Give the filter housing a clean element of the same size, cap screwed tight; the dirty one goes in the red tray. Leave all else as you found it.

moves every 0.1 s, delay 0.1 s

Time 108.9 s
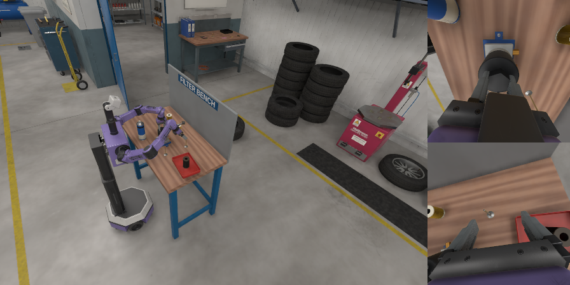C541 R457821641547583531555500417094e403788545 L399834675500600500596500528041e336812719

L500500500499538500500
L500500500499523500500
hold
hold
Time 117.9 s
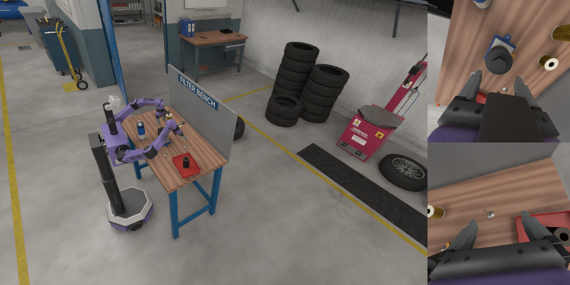C541 R457821641547582531555500417094e403788546 L399812675500600500556500583072e331789712

hold
hold
hold
hold
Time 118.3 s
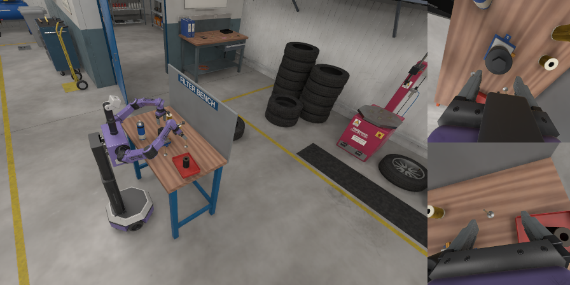C541 R457821641547582531555500417094e403788546 L399812675500600500556500583072e331788712

hold
hold
hold
hold
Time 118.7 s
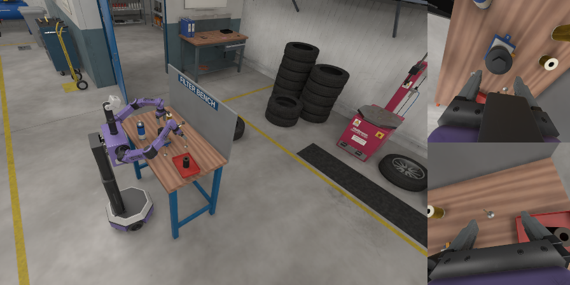C541 R457821641547582531555500417094e403788545 L399812675500600500556500583072e331788712

done
